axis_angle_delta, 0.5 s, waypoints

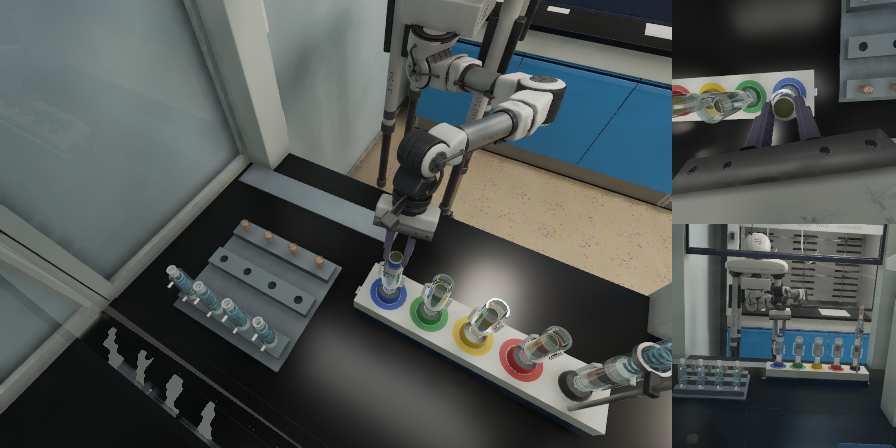R 830 175 262, 34 5 -94, 16 -99 0, 27. Base. Camera 1169 265 862, -47 -32 -82, -51 86 -4

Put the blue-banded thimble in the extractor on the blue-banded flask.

position: 0.0 0.0 0.0; gripper: 4.2
base: 0.0 0.0 0.0
